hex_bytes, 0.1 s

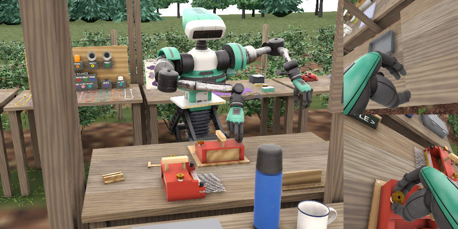R 291 565 1544, 1 100 0, -23 0 -97, 19, tips 15 29 124, 24 63 126, 6 62 125, -10 42 56, -22 42 51. L 663 497 1822, 1 100 1, -44 0 90, 32, tips 15 -23 124, 24 -70 126, 6 -70 125, -10 -40 66, -21 -39 59. Base. Camera 1505, -1 28 96, 100 3 0

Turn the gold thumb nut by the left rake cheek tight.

800800800804801AA3F4D800800800800800800800800800800800800800800800800800800800800800AB3800800800800800800800800800800800800800800800800800800
